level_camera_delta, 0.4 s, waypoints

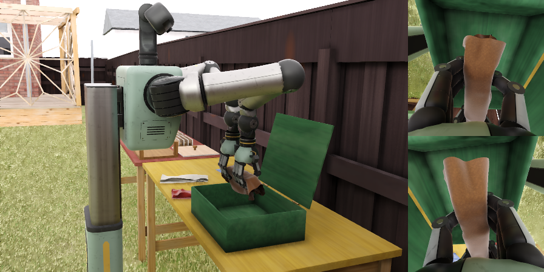R 166 435 1397, 0 100 0, -95 0 -32, 8, tips 0 -18 146, 23 5 147, 0 7 147, -23 9 147. L 118 435 1526, -1 100 1, 94 1 33, 21, tips 0 25 145, 23 -8 145, 0 -14 147, -23 -14 146. Base. Camera 634, 0 18 98, 100 -1 0

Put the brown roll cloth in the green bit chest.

R494632497500500499492t500502499i500499500m500498499r500499500 L493630497500500500485t500485495i500503499m500509497r500508497 B500500500
